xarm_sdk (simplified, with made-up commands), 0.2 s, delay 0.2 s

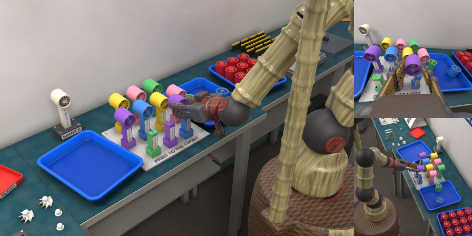R 370 267 955, 90 5 -44, 13 -98 17, 47. Base. Camera -565 781 1660, 72 -38 -58, -47 -88 -1
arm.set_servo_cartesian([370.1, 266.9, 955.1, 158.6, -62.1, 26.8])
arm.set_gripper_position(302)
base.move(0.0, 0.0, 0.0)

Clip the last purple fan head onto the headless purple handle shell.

arm.set_servo_cartesian([357.7, 307.4, 935.6, 180.0, -73.7, 12.8])
arm.set_gripper_position(242)
